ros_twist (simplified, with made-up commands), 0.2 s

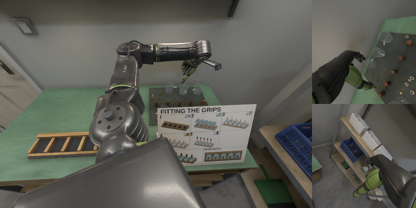R 506 -189 505, 0 0 -100, 100 0 0, 96, tips 15 -12 123, 21 106 124, 4 106 125, -13 107 122, -28 104 102. L 449 544 231, -31 21 -93, -70 -71 7, 80, tips 15 1 124, 24 -95 125, 6 -94 125, -10 -40 67, -21 -39 60. Base. Head 66 46. Camera 56 75 615, 28 63 -72, 91 -41 0

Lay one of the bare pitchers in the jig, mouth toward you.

right_twist: {linear: {x: 0.000, y: 0.000, z: 0.000}, angular: {x: 0.00, y: 0.00, z: 0.00}}
right_gripper: {position: 0.096}
right_thumb: {thumb_x: 0.000, thumb_y: 0.000, thumb_z: 0.000}
right_index: {index_x: 0.000, index_y: 0.000, index_z: 0.000}
right_middle: {middle_x: 0.000, middle_y: 0.000, middle_z: 0.000}
right_ring: {ring_x: 0.000, ring_y: 0.000, ring_z: 0.000}
right_little: {little_x: 0.000, little_y: 0.000, little_z: 0.000}
left_twist: {linear: {x: 0.005, y: 0.221, z: -0.139}, angular: {x: 0.22, y: 0.08, z: 0.47}}
left_gripper: {position: 0.080}
left_thumb: {thumb_x: 0.000, thumb_y: 0.000, thumb_z: 0.000}
left_index: {index_x: 0.000, index_y: 0.000, index_z: 0.000}
left_middle: {middle_x: 0.000, middle_y: 0.000, middle_z: 0.000}
left_ring: {ring_x: 0.000, ring_y: 0.000, ring_z: 0.000}
left_little: {little_x: 0.000, little_y: 0.000, little_z: 0.000}
cmd_vel: {linear: {x: 0.000, y: 0.000}, angular: {z: 0.00}}
head: {pan: 0.00, tilt: 0.00}
